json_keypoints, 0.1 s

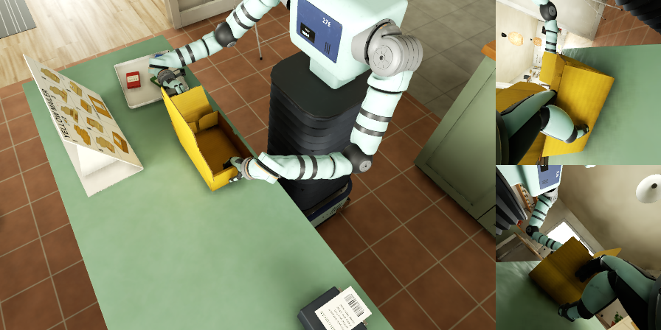R 456 -233 878, 4 78 -63, 5 63 78, 52, tips 13 7 104, 18 72 106, 3 72 105. L 486 106 845, 44 -12 -89, 9 99 -9, 5, tips 12 -32 103, 17 -50 105, 4 -51 105. Base. Camera 763 625 1775, -31 -47 -83, -82 57 -1
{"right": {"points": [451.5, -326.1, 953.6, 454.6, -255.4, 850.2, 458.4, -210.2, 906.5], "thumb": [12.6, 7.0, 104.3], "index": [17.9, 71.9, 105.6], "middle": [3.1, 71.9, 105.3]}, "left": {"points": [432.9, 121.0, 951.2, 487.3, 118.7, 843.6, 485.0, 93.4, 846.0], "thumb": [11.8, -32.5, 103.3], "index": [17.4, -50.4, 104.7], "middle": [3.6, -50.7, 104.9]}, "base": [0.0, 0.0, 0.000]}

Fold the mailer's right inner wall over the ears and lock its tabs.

{"right": {"points": [452.9, -319.5, 957.8, 455.5, -251.8, 849.7, 459.4, -198.5, 917.8], "thumb": [12.6, -0.6, 104.3], "index": [17.9, 78.9, 105.6], "middle": [3.6, 80.9, 105.3]}, "left": {"points": [433.1, 120.7, 949.8, 487.7, 116.1, 842.5, 485.9, 95.9, 844.4], "thumb": [12.8, -39.1, 101.0], "index": [17.2, -46.1, 103.4], "middle": [3.7, -47.6, 103.8]}}
